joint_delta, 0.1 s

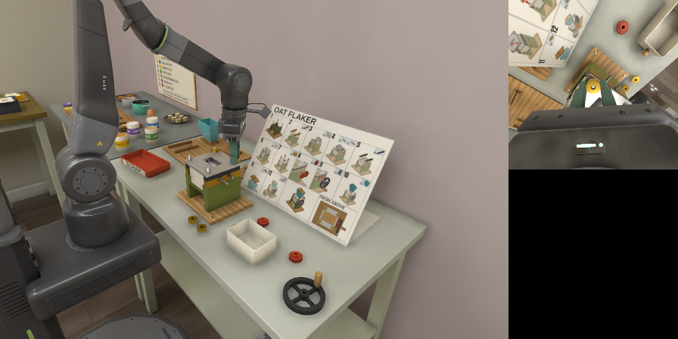R joints 6 20 101 0 58 42, 435 -105 1023, 0 0 -100, -74 -67 0, 25. Torso joints 477. Base. Camera -84 -776 1431, 59 66 -47, 76 -66 2

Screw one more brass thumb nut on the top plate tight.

R501501499501500789494 B500500500
